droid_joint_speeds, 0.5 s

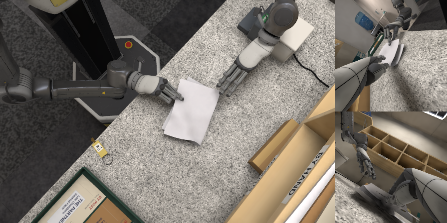R joints -4 20 -49 93 -114 -43 126, 480 -17 50, 87 21 -45, 44 10 89, 0, tips 17 41 136, 19 54 135, 7 48 68, -11 47 60. L joints 67 60 -105 88 -28 27 62, 591 195 58, 25 -8 -96, 18 98 -4, 39, tips 30 -105 101, 29 -155 104, 5 -165 110, -19 -156 105. Torso joints 850. Camera 623 -233 953, -15 17 -97, 75 66 -1

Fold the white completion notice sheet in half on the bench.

[0.00, 0.00, 0.00, 0.00, 0.00, 0.00, 0.00, 1.00, 0.000, 0.000, 0.000, 0.000, 0.000, 0.000, 0.000, 0.000, 0.000, 0.000, 0.000, 0.000, 0.10, 0.19, -0.26, 0.54, -0.19, -0.59, 0.36, 0.62, 0.000, 0.000, 0.000, 0.000, 0.000, 0.000, 0.000, 0.000, 0.000, 0.000, 0.000, 0.000, 0.000]
